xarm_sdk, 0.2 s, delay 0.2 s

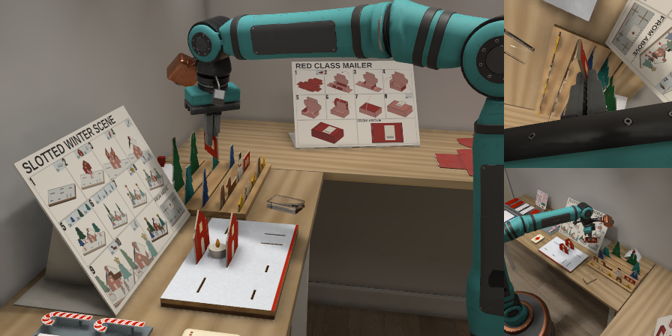R 697 -92 203, 13 -12 -98, 64 77 -2, 2. Base. Camera 104 933 548, 41 -85 -33, -90 -43 0
arm.set_servo_cartesian([697.0, -92.4, 202.5, -179.0, 10.2, 140.7])
arm.set_gripper_position(15)
base.move(0.0, 0.0, 0.0)

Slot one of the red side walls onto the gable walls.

arm.set_servo_cartesian([654.5, -15.7, 200.6, -179.8, 9.9, 160.8])
arm.set_gripper_position(1)
base.move(-0.1, 0.2, 0.0)
